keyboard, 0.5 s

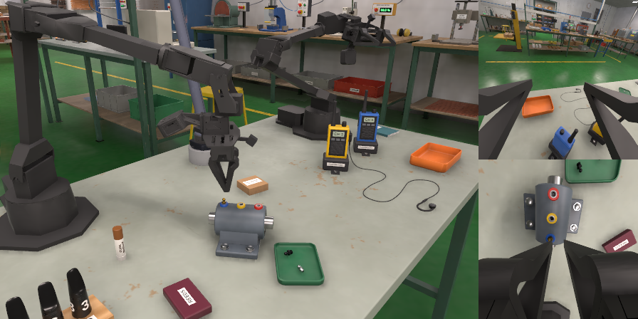R -29 324 645, 1 100 -3, 1 -3 -100, 15. L 428 129 1176, 43 25 -87, -88 -8 -47, 66. Camera 1250, 0 39 92, 100 0 0

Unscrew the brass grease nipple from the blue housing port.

R> a7 f16 w12 i2 j1
